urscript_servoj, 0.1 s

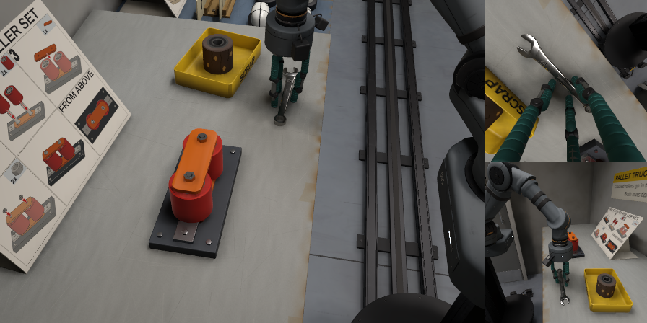R joints 73 -49 38 99 -12 50 -126, 462 -310 14, 1 0 -100, -100 3 -1, 45. Torso joints 724. Base. Camera 408 599 757, 11 -67 -73, -99 -17 1
servoj([1.2756, -0.8479, 0.6621, 1.7289, -0.2174, 0.8663, -2.1991])
rq_move(165)
set_torso([0.724])
set_base([0.000, 0.000, 0.0000])

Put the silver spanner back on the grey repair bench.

servoj([1.2623, -0.8375, 0.6064, 1.7255, -0.2472, 0.9301, -2.1979])
rq_move(86)
set_base([0.000, 0.000, 0.0006])
